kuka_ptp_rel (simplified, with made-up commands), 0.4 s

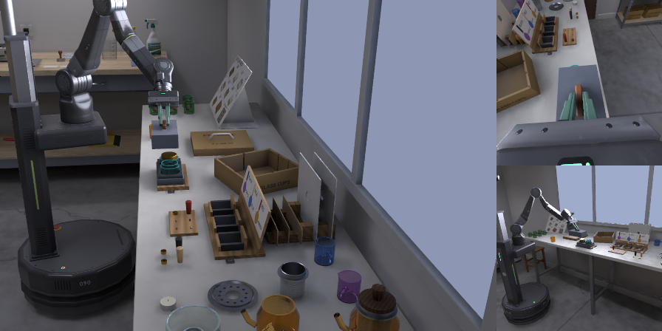R joints 54 43 88 -65 36 -80, 314 -604 187, -16 -68 -71, -97 23 0, 13. Torso joints 485. Base. Camera -131 -2465 784, 36 86 -37, 92 -38 2

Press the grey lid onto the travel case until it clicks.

PTP_REL {A1 4.07, A2 7.45, A3 -13.16, A4 6.70, A5 -0.21, A6 -11.26}
GRIP(0.2)
